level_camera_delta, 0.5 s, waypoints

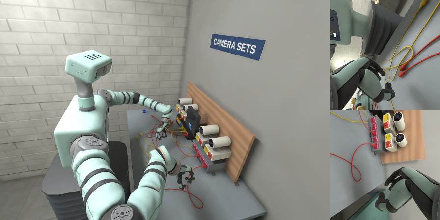R 126 587 411, 31 88 -37, 77 1 64, 11, tips 14 22 91, 15 56 92, 6 36 62. L 18 695 831, 31 89 -34, 75 0 67, 12, tips 14 -23 90, 14 -57 91, 6 -37 62. Base. Camera 779, 2 48 87, 100 -5 0

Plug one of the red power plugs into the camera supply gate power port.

R500500500500500500501t500500500i500500500m500500500 L485551462497542499501t500500500i500499500m500500498 B500500500
